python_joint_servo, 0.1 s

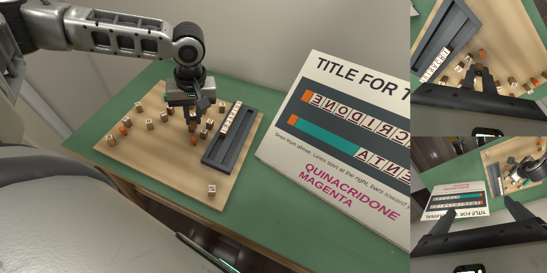R joints 142 0 -112 64 -35 98 -123, 402 28 463, 0 0 -100, 0 100 0, 110. L joints 82 61 -96 115 81 -80 93, 387 251 99, 0 0 -100, -61 79 0, 17. Torso joints 432. Base. Head 32 53. Camera 103 39 496, 51 31 -80, 52 -85 0
right.servo_j([2.475, 0.000, -1.951, 1.115, -0.619, 1.712, -2.141])
right.gripper.move(0.110)
left.servo_j([1.438, 1.061, -1.682, 2.011, 1.417, -1.397, 1.621])
left.gripper.move(0.017)
torso.move(0.432)
base.move(0.000, 0.000, 0.000)
head.move(0.550, 0.932)

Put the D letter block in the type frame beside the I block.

right.servo_j([2.476, 0.000, -1.950, 1.112, -0.618, 1.714, -2.142])
left.servo_j([1.467, 0.905, -1.715, 1.967, 1.426, -1.383, 1.384])
left.gripper.move(0.010)
head.move(0.550, 0.930)
